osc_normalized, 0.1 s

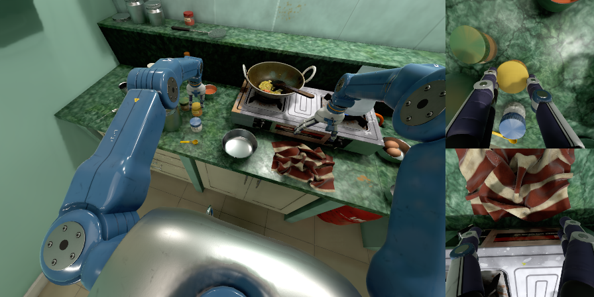R 659 -225 941, 0 0 -100, 0 100 0, 126, tips 0 -75 146, 12 74 147, -12 74 147. L 731 364 891, 12 10 -99, 35 -94 -5, 49, tips 0 20 156, 12 -47 157, -12 -45 157. Camera 146 22 1465, 51 18 -84, 32 -95 -1

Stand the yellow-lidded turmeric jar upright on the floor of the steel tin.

[0.000, 0.000, 0.000, 0.000, 0.000, 0.000, -1.00, 0.000, 0.000, 0.000, 0.000, 0.000, 0.000, 0.000, 0.000, 0.000, -0.003, -0.002, 0.061, 0.000, 0.000, 0.000, 0.45, 0.000, 0.000, 0.000, 0.000, 0.024, -0.006, 0.000, 0.014, -0.008]
